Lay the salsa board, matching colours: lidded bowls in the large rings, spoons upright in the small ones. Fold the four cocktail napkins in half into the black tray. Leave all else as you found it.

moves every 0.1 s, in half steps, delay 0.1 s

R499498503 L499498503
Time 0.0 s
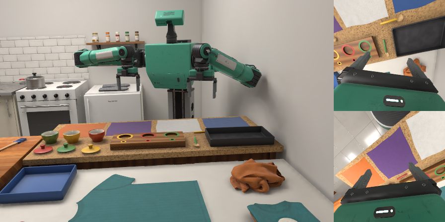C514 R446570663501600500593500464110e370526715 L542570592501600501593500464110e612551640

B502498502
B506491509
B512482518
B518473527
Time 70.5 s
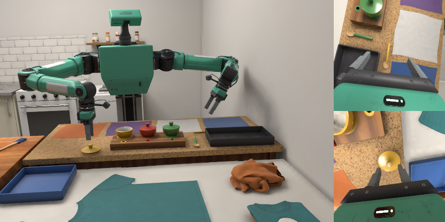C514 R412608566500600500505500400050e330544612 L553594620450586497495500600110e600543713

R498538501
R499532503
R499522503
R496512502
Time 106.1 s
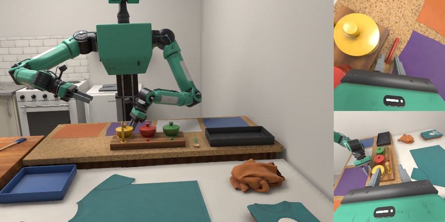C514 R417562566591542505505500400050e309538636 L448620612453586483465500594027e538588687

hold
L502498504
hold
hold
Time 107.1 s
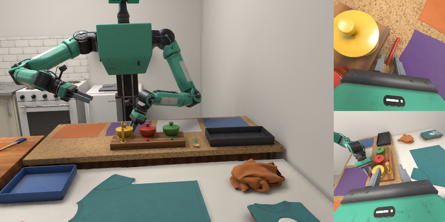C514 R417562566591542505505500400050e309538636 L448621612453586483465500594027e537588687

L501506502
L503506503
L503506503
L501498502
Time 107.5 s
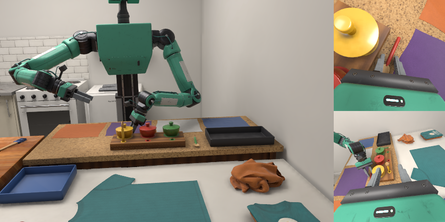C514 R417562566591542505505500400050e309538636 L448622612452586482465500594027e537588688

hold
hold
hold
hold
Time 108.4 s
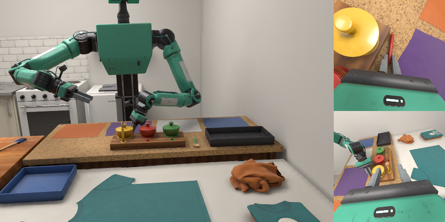C514 R417562566591542505505500400050e309538636 L448622612453586483465500594010e537588688

hold
hold
L500476504
L501448508
L501416513
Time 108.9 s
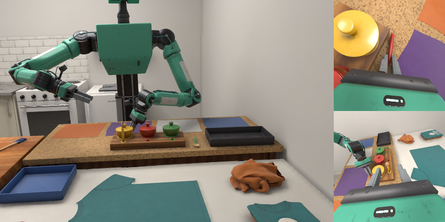C514 R417562566591542505505500400050e309538636 L448617612453586483465500594010e538588687

L501400513500502500500e507484466
L504398509496510500500e514478461
L511412504489518500500e519476463
L514436498483526501500e525476473
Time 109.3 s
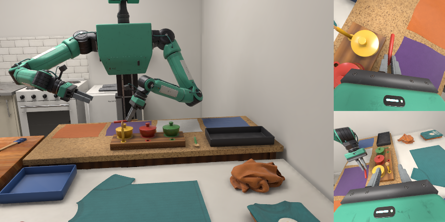C514 R417562566591542505505500400050e309538636 L449597614452586482471504596010e540584681

L515458494478530501500e529476483
L516470493478532501500
L518476492478532501500
L517480490478532501500
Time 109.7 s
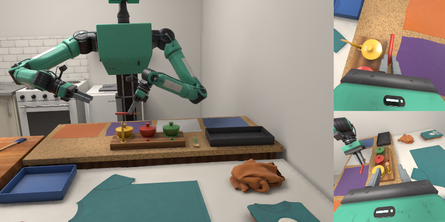C514 R417562566591542505505500400050e309538636 L452590612447583481493518598010e547579678

L517482490478532501500
L518484492478532501500
L518482492478534501500
L518482492478534501500
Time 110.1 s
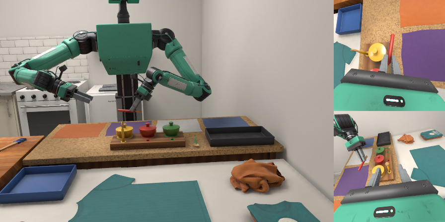C514 R417562566591542505505500400050e309538636 L455587609442580481516533593010e553575677

L516482491478532501500
L516484493478532501500
L516482493478532501500
L516482493478532501500
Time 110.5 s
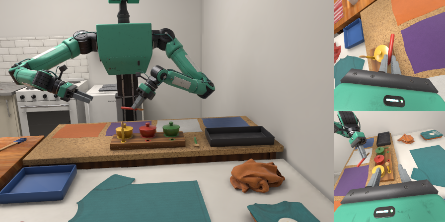C514 R417562566591542505505500400050e309538636 L459584607438576483537547580010e557571676

L516482493478532501500
L516482493478532501500
L518484492478532499500
L517484490478532499500
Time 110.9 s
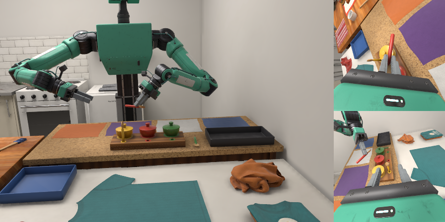C514 R417562566591542505505500400050e309538636 L462581605434574487553558561010e561567675

L516484491477532502500
L516486491477530502500
L515488489477530502500
L514488487474530501500
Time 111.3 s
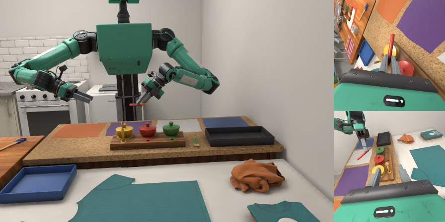C514 R417562566591542505505500400050e309538636 L465578602431571490564567537010e563565674

L514488487474530501500
L514490487474528501500
L512490488477526502500
L508494494485518500500
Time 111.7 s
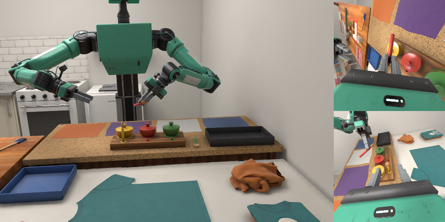C514 R417562566591542505505500400050e309538636 L468576599428569491568572511010e564563673

hold
hold
hold
hold
L505496496488512503500
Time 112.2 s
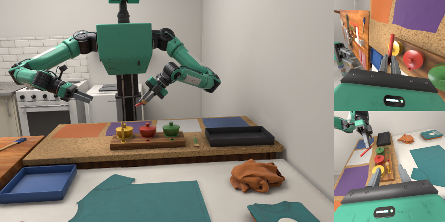C514 R417562566591542505505500400050e309537636 L468576599428569492569572507010e564563673

L510494487477522503500
L512492484473526503500
L512492484472526501500
L511494484472528501500
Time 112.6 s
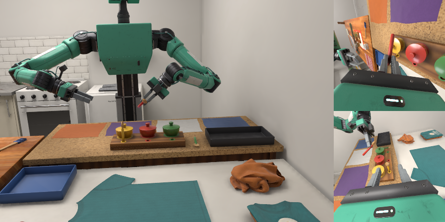C514 R417562566591542505505500400050e309538636 L470575596425566493566573482010e564562672

L510494483472528501500
L510496483471526504500
L509498481471524504500
L509498481471524504500
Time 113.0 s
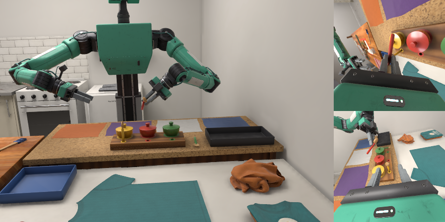C514 R417562566591542505505500400050e309538636 L472575591423563495558568455010e563562671

L509496481469526505500
L507498482469524505500
L507500482469524505500
L507498482471524504500
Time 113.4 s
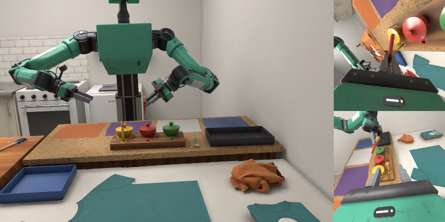C514 R417562566591542505505500400050e309537636 L474574587419559496545557432010e561563669

L509498481471524504500
L509498481471526504500
L509498481471524504500
L509498481469524505500
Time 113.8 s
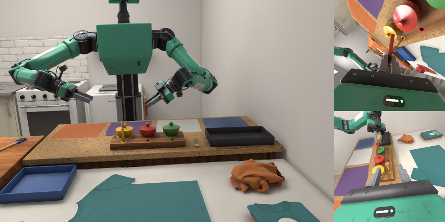C514 R417562566591542505505500400050e309537636 L475574582417556499530542414010e558563666

L508498483469524505500
L507500482469526505500
L507500482471524504500
L509502481471524504500
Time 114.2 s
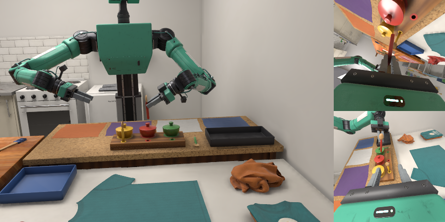C514 R417562566591542505505500400050e309537636 L477575578415553502512523403010e555563663

L508506483471524504500
L504520485469524505500
L501536487471522504500
L492558492484514503500
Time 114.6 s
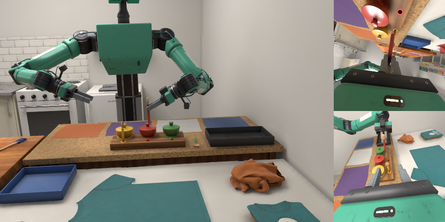C514 R417562566591542505505500400050e309537636 L478579574414551506494502400010e550564659

L487574501494506501500e477516497
L485568506e483516501
L493548505
L497524503
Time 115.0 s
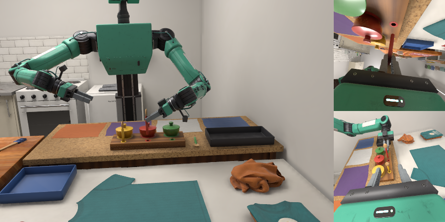C514 R417562566591542505505500400050e309538636 L475592574414550507491500400010e547567660

hold
hold
hold
L502504504
L504512505
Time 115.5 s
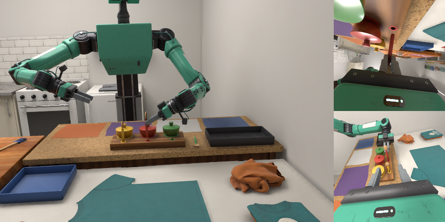C514 R417562566591542505505500400050e309538636 L475594574414551507491500400010e547567660

L506514504
L506510504
hold
hold
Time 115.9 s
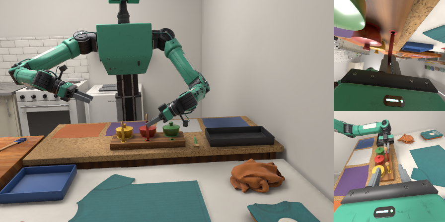C514 R417562566591542505505500400050e309538636 L476597575414551507491500400010e546568661

hold
L501500502
L501504502
L499506503
L499508503
